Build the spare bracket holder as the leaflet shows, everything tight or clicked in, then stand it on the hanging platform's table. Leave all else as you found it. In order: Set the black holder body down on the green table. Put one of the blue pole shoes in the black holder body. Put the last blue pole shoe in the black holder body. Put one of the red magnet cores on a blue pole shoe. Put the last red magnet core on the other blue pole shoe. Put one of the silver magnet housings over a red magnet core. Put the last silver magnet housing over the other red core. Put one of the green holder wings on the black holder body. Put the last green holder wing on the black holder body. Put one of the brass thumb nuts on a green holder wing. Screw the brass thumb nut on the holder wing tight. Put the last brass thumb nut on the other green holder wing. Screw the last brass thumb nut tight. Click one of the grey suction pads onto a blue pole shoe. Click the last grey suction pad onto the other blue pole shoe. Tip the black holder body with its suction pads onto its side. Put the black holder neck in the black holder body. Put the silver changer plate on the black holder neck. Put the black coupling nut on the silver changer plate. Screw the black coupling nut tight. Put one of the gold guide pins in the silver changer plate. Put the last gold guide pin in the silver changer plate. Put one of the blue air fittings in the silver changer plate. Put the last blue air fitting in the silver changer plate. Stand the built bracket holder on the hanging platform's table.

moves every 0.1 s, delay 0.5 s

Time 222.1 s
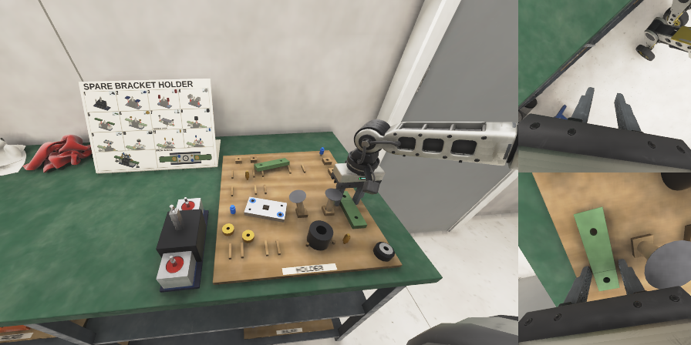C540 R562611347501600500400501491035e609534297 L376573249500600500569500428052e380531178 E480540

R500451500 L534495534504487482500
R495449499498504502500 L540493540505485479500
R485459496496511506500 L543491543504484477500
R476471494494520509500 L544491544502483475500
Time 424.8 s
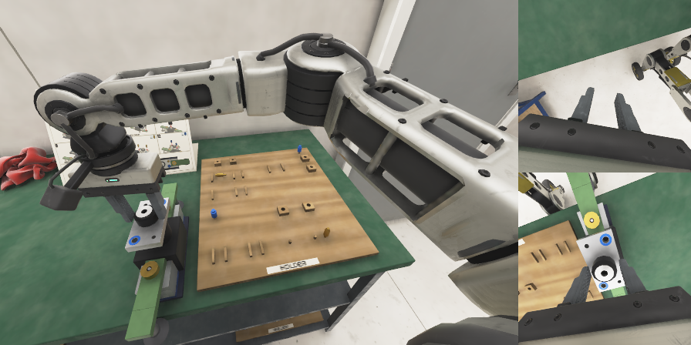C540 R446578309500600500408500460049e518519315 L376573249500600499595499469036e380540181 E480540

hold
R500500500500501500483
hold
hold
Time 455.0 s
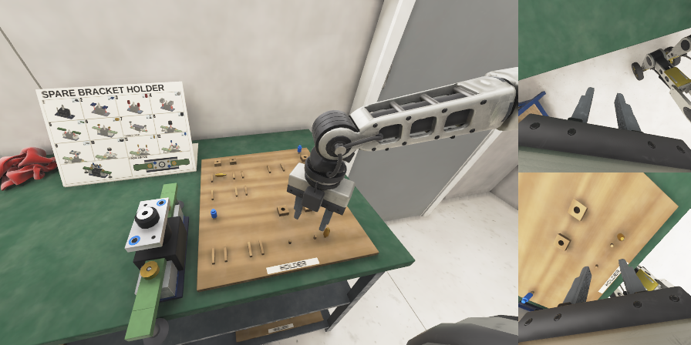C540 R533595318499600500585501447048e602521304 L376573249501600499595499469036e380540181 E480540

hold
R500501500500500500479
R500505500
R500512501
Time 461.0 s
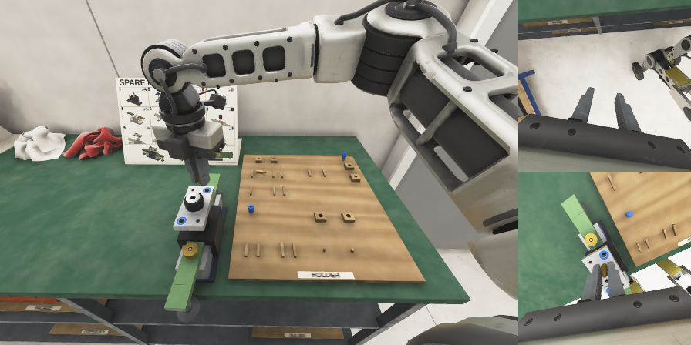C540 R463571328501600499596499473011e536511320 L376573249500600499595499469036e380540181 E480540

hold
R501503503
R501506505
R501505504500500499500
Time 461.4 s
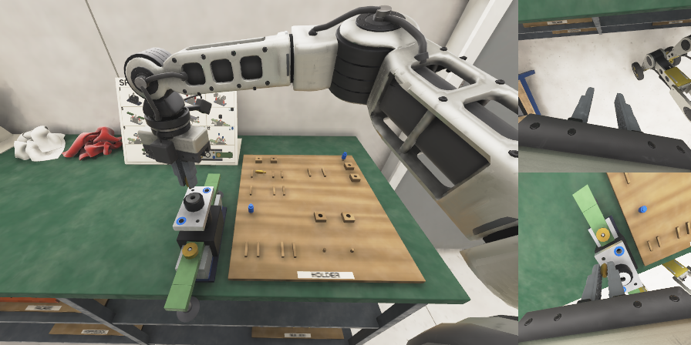C540 R462575328500600500596500473011e533513320 L376573249500600499595499469036e380540181 E480540

R501502502
hold
hold
hold
R499501500
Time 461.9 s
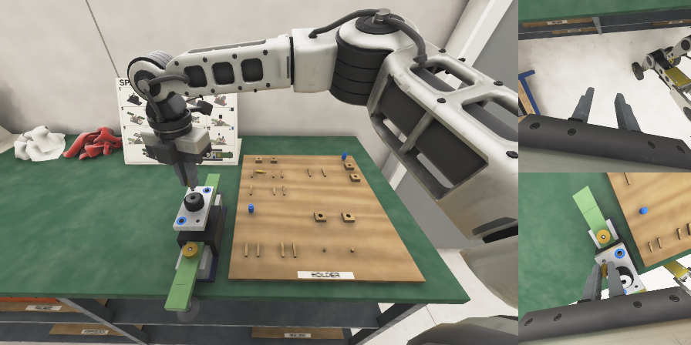C540 R462576329500600500596500473011e533514320 L376573249500600499595499469036e380540180 E480540

R499502500
R500503499
R500503499
R500504500
R500505500
R500506500
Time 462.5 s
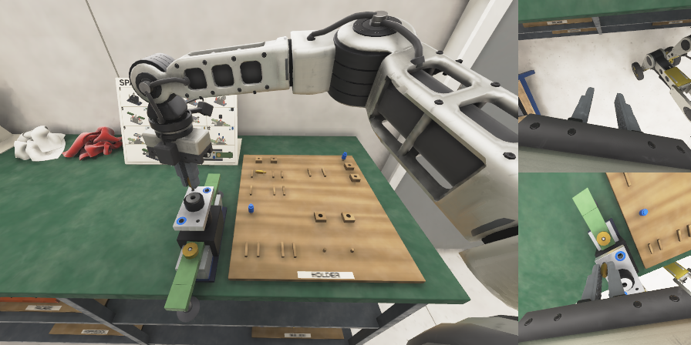C540 R462577329500600500596500473011e533515320 L376573249500600499595499469036e380540181 E480540

R500507500
R500508500
R500509500
hold
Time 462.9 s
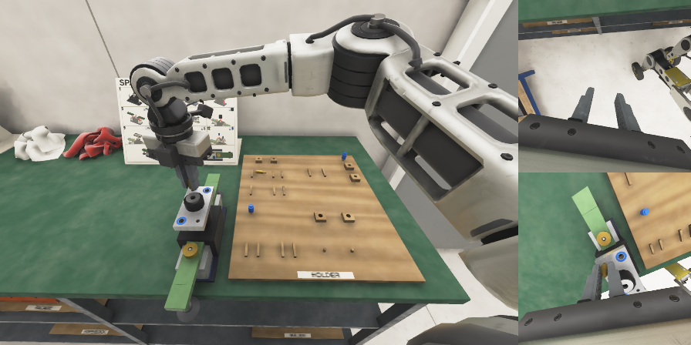C540 R462578329500600500596500473011e533515320 L376573249500600499595499469036e380540181 E480540

hold
hold
R500500500
hold
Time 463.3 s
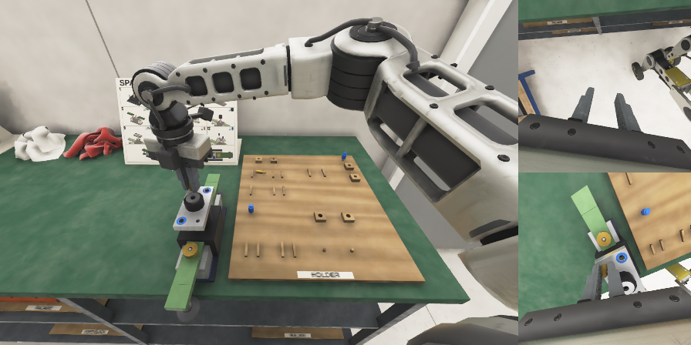C540 R462580329500600500596500473011e533516320 L376573249500600499595499469036e380540181 E480540

hold
hold
R500500500500500500515
R500500500500500500510
hold
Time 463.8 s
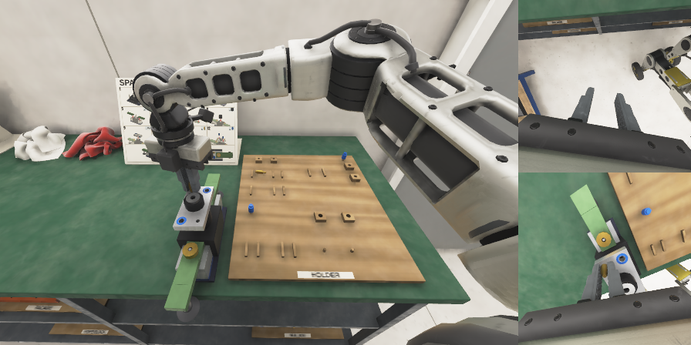C540 R462580329500600500596500473011e533516320 L376573249500600499595499469036e380540181 E480540

hold
R500497500
R500489500
R502479503500497500500
R508469511500491500500
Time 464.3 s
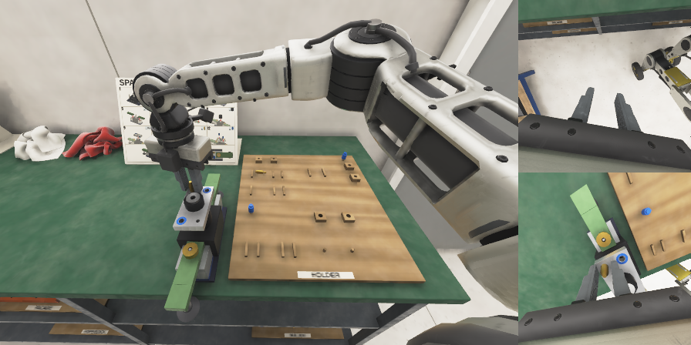C540 R462580329500600500596500473021e533516320 L376573249500600499595499469036e380540180 E480540

R516468521500483500500
R526478534500473500500
R532488542500465500500
R534492546500462500500
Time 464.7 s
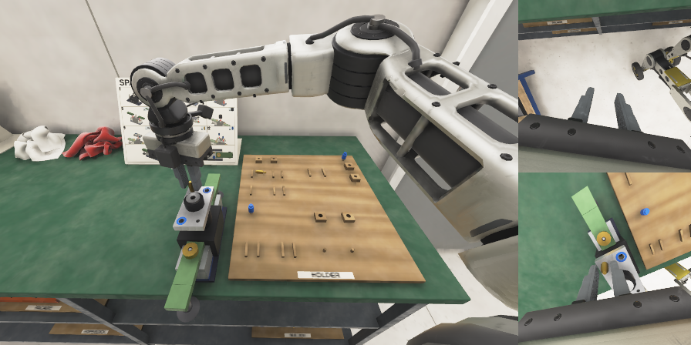C540 R463574330500600500597500477021e533514320 L376573249500600499595499469036e380540181 E480540

R535492546500462500500
R535492545500462500500
R534491545500461500500
R533491545500462500500
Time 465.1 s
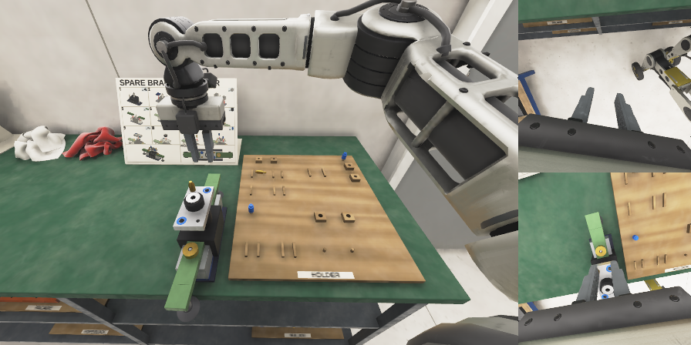C540 R472565343500600500599500513021e541512321 L376573249500600499595499469036e380540180 E480540

R531495541501465500500
R525503533501471500500
R517512523501479500500
R508521512501489499500
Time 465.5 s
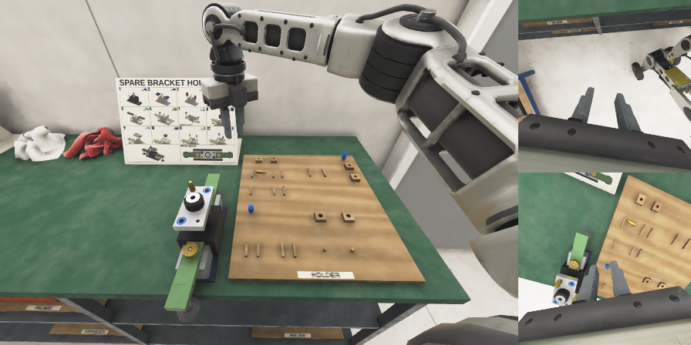C540 R490561366500600499571501571021e546514322 L376573249500600499595499469036e380540180 E480540

R502527504
R500529501
R500528500
R500524500
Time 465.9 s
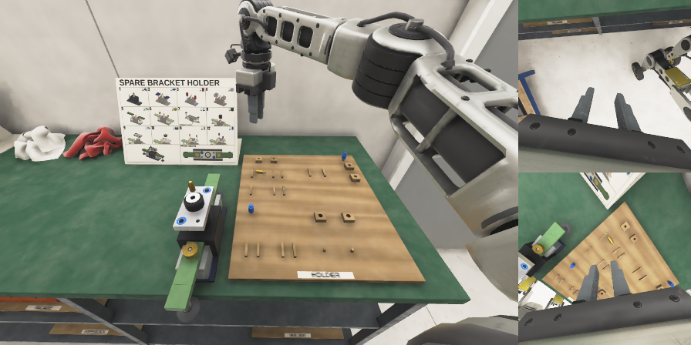C540 R499563379499600500539500592021e543517322 L376573249500600499595499469036e380540180 E480540

R499517500
R500509500
hold
hold
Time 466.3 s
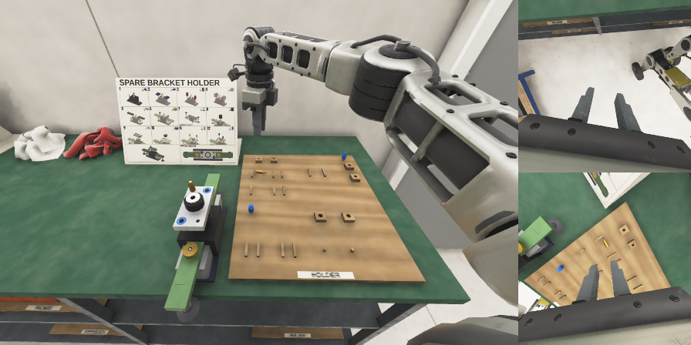C540 R500574380500600500538500592021e545523324 L376573249500600499595499469036e380540180 E480540

hold
R500502500500511500519
R500504500500523500500
R500507501500533500500
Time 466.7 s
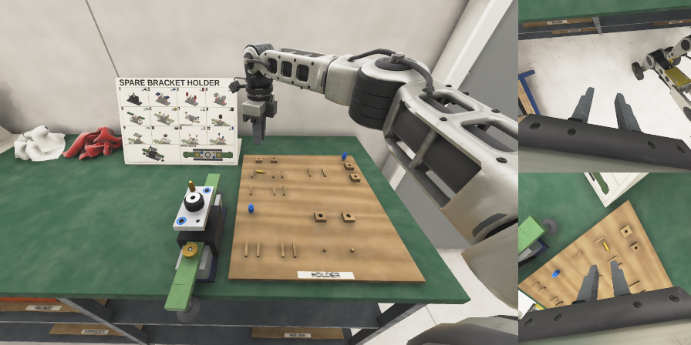C540 R500579380500600500538500592021e545525324 L376573249500600499595499469036e380540181 E480540

R501509501500540500500
R501510500500544500500
R501510501500544500500
R501510501500544500500
R501510500500544500500
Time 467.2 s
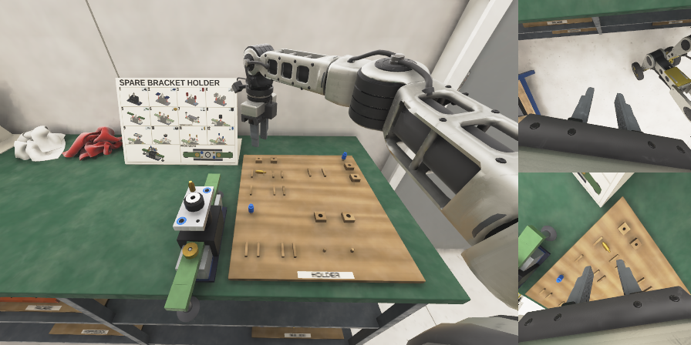C540 R500581380500600500565500576040e545526324 L376573249500600499595499469036e380540181 E480540

R501510500500544500500
R501510501500544500500e500501499
R500510501500545500500
R501509501501545500500
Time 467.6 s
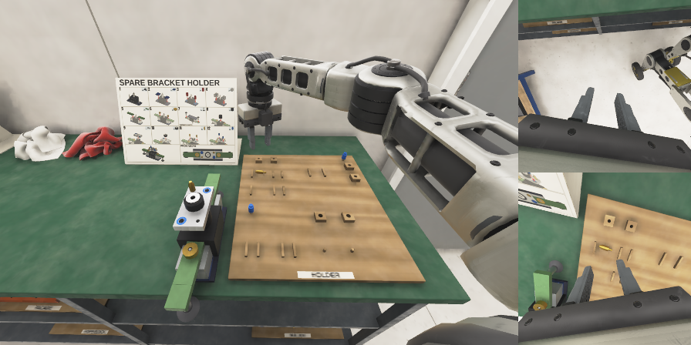C540 R500585380500600500596500528040e545528324 L376573249500600499595499469036e380540180 E480540

R501510500500544500500
R501510501500544500500
R500509501500544500500
R501509501500542500500
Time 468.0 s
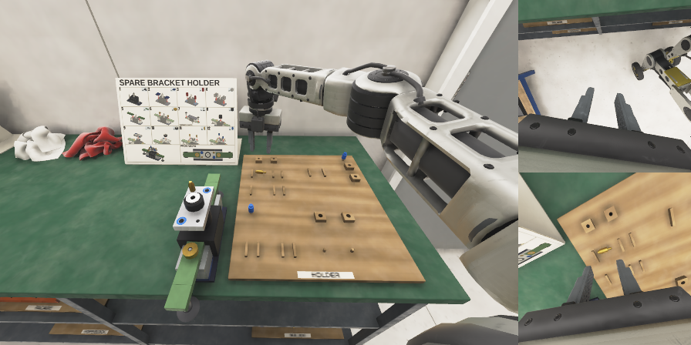C540 R500590380500600500588500453040e545529324 L376573249500600499595499469036e380540180 E480540

R501508500500534500500
R501506500500524500500
R501502500500513500500
hold
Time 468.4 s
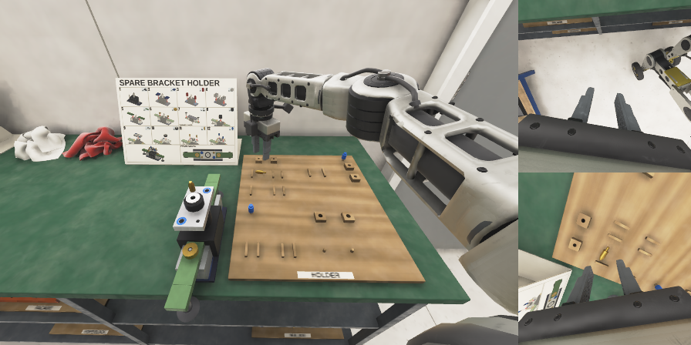C540 R501594381500600500540500408040e545531324 L376573249500600499595499469036e380540180 E480540

hold
hold
R500512500500504500485
R501523500500509500500
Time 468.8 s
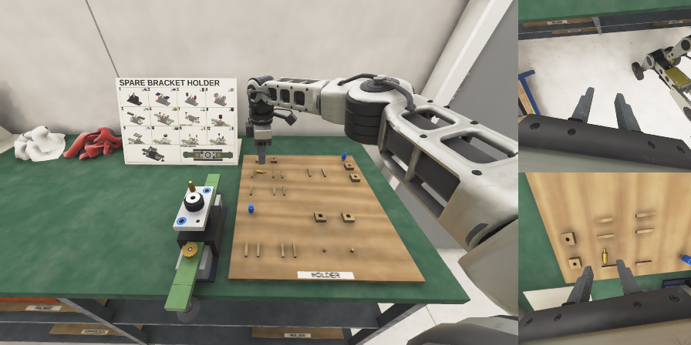C540 R501597381500600500502500400040e545532324 L376573249500600499595499469036e380540180 E480540

R501527499500509500500
R501525499500507500500
R501521499500504500500
R500516500
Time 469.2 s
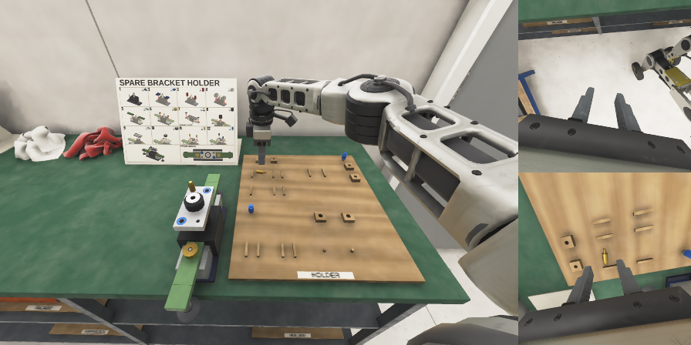C540 R501598381500600500499500400029e545533324 L376573249500600499595499469036e380540181 E480540

R499509500
hold
hold
hold
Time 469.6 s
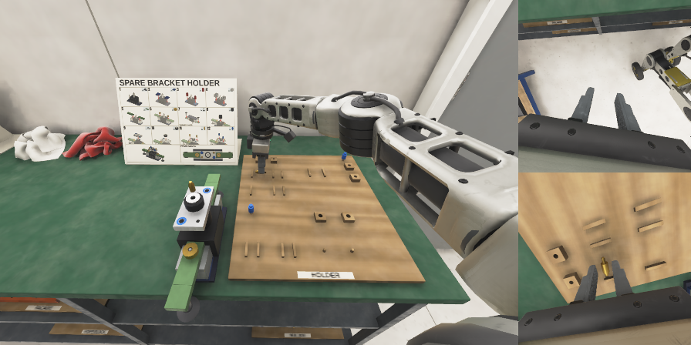C540 R502609380500600500488500401025e543539324 L376573249500600499595499469036e380540180 E480540

R501488500
R500477500500499500500
R499476501500488500500
R499482500500476500500
R499489500500465500500
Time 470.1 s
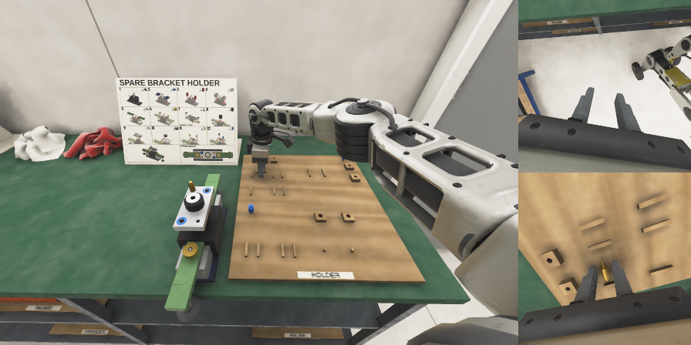C540 R501612380500600500489500401025e542540324 L376573249500600499595499469036e380540180 E480540

R500495500500458500500
R499498500500456500500
R499499500500456500500
R499499500500455500500
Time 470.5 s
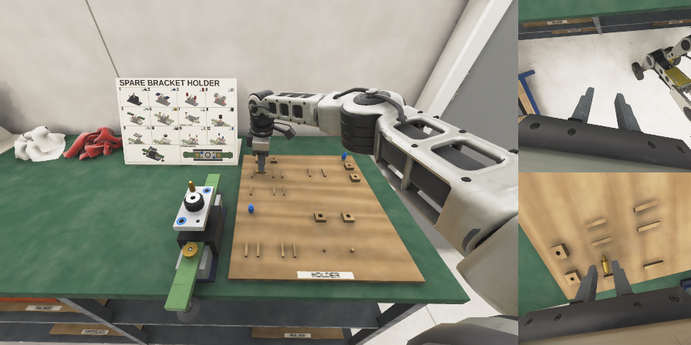C540 R501602381500600500507500400025e545535324 L376573249500600499595499469036e380540180 E480540

R499499501500455500500
R499499501500455500500
R499499500500455500500
R499499500500455500500
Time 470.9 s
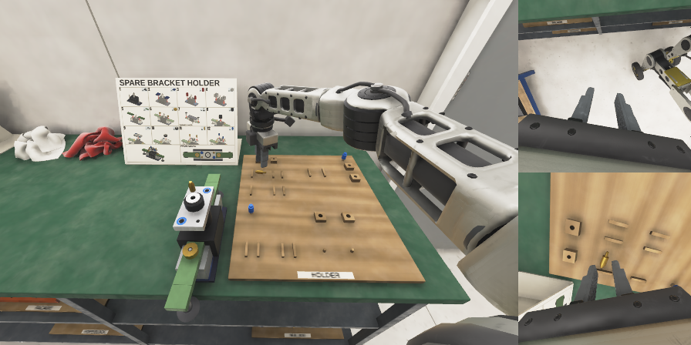C540 R501601381500600500566500425025e545535324 L376573249500600499595499469036e380540180 E480540

R499499500500455500500
R499499500500456500500
R498499500500456500500
R498499500500455500500
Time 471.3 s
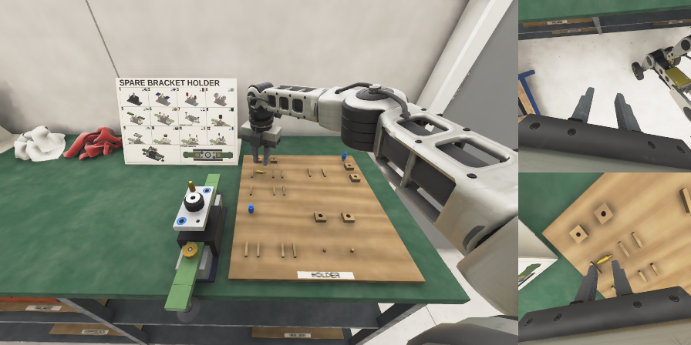C540 R500600381500600500599500484025e544535324 L376573249500600499595499469036e380540180 E480540

R499499500500455500500
R499499500500455501500
R499499500500457501500
R500499501500466500500
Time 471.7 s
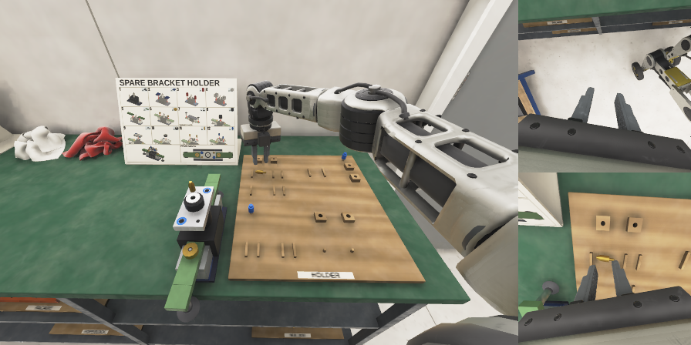C540 R500600381500600500587500550025e543535324 L376573249500600499595499469036e380540180 E480540

R500499500500475500500
R499499500500486500500
hold
R500500500
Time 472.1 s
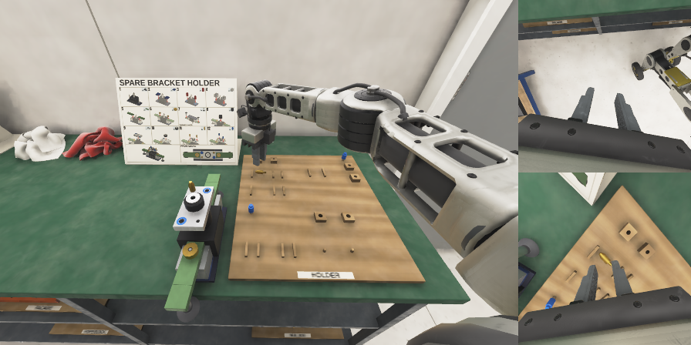C540 R499599381499600500536500593025e543536324 L376573249500600499595499469036e380540180 E480540

hold
R500498500500501500515
R500490500
R500479500
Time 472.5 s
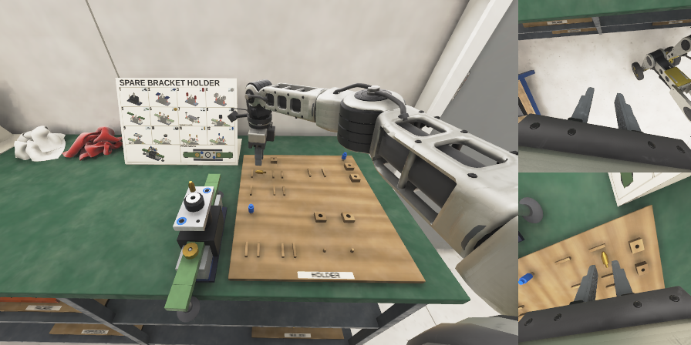C540 R499599381500600500513500599025e542536324 L376573249500600499595499469036e380540180 E480540

R500467500
R500459500
R500465500
R500477500
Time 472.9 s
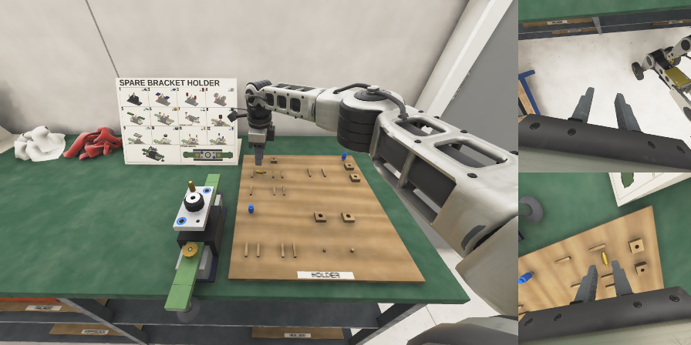C540 R499598381500600500514501599039e543535324 L376573249500600499595499469036e380540180 E480540

R500489500
hold
hold
hold
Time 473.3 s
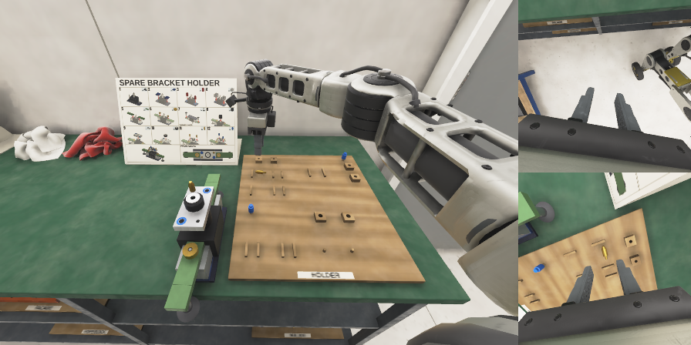C540 R499582381500600500514500599040e544527324 L376573249500600499595499469036e380540181 E480540

R499510500500499500485
R498520500500497500500
R498527500500497500500
R499529501500497500500
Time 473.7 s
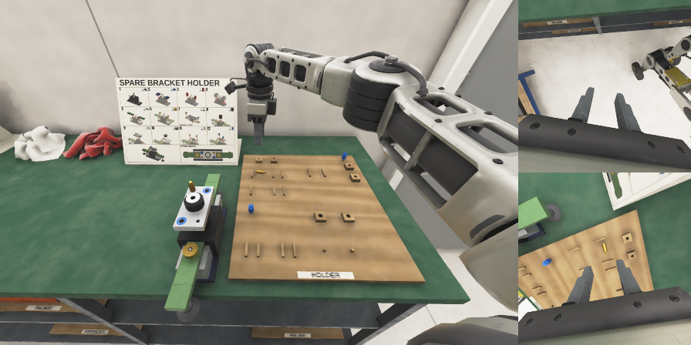C540 R499579381500600500514500599040e543526324 L376573249500600499595499469036e380540180 E480540

R499531501501496500500
R498531501501496500500
R498531501500497500500
R498530501500497500500
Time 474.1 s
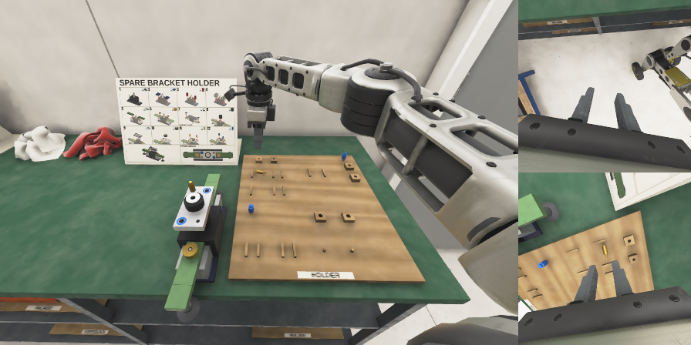C540 R499588381500600499510501599025e543530324 L376573249500600499595499469036e380540180 E480540

R499525500
R500520500500499500500
R500516500500499500500
R499513500
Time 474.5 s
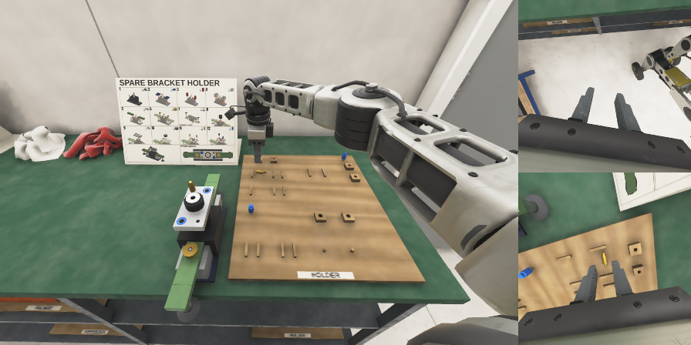C540 R498602381500600500504500600025e540537324 L376573249500600499595499469036e380540180 E480540

R500507500
R500502500
hold
hold
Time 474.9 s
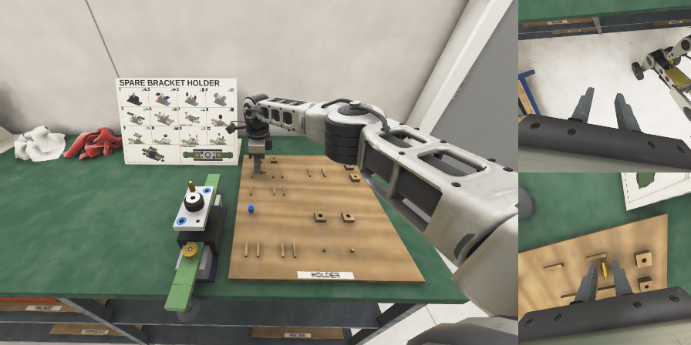C540 R498610381500600500502500600025e537542323 L376573249500600499595499469036e380540180 E480540

R502500499500503500500
R504500499500506500500
R505500499500506500500
R505500499500506500500
R503500499
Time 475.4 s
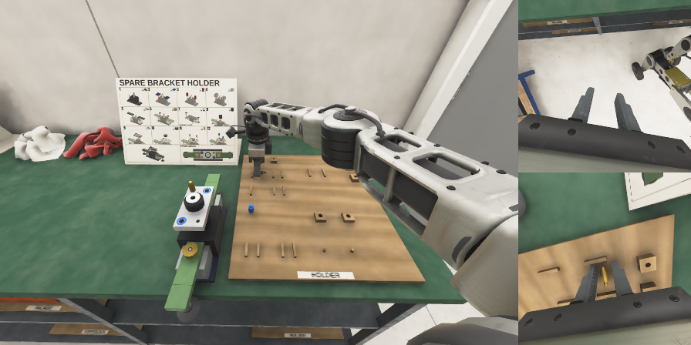C540 R498612381500600500502500600025e537543322 L376573249500600499595499469036e380540180 E480540

hold
hold
R500500500500500500475
hold
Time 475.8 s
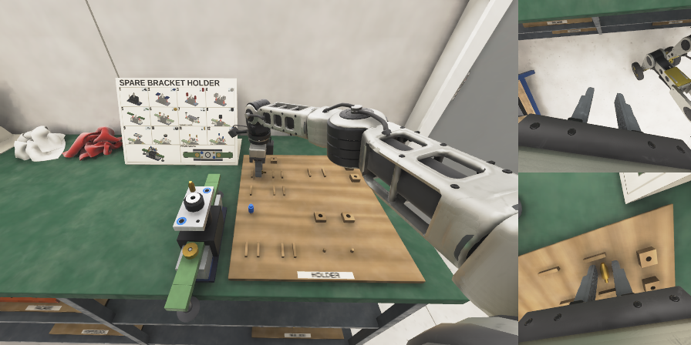C540 R500612381500600500512500599025e540543323 L376573249500600499595499469036e380540180 E480540

hold
hold
R500498500
R500488500
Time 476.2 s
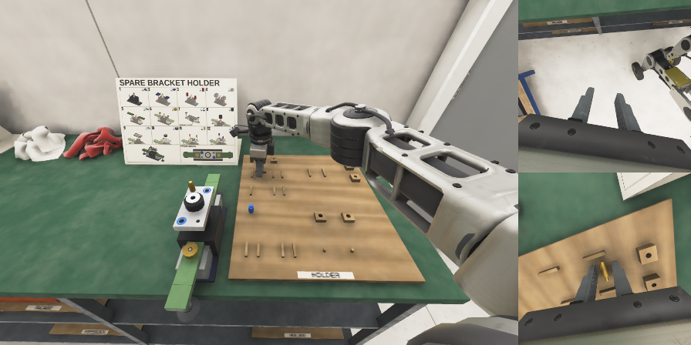C540 R500612381500600500512500599012e541542323 L376573249500600499595499469036e380540180 E480540

R499478498500500501500e509483503
R495475490501500506500e528481504
R491476481502500512500
R488477475502500516500
R484477469502500521500
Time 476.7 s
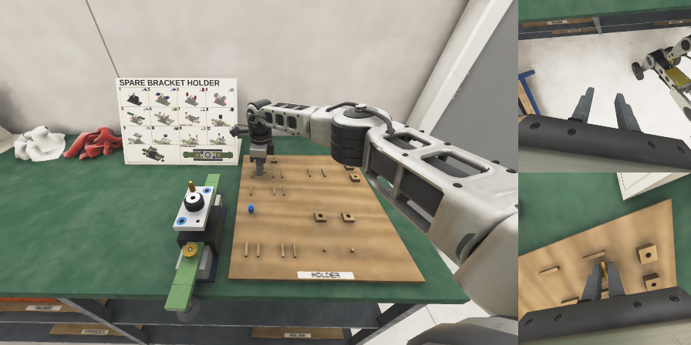C540 R500608381500600500512500599011e542541323 L376573249500600499595499469036e380540180 E480540

R480479463502500524500
R478477457503500527500
R477475452504500531500
R476472449504500533500
